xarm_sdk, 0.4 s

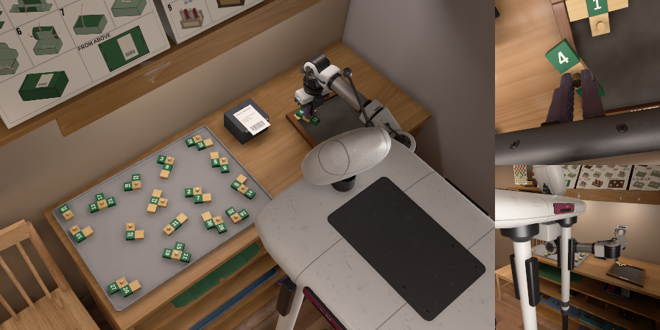R 606 -359 112, -1 1 -100, -11 -99 -1, 11. Base. Camera -222 616 1593, 44 -37 -82, -62 -78 3
arm.set_servo_cartesian([606.4, -359.4, 112.0, -179.5, 0.4, -6.4])
arm.set_gripper_position(82)
base.move(0.0, 0.0, 0.0)

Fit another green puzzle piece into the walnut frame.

arm.set_servo_cartesian([611.6, -467.6, 95.2, -179.7, 0.1, -16.7])
arm.set_gripper_position(0)
base.move(-0.1, -0.1, 0.0)
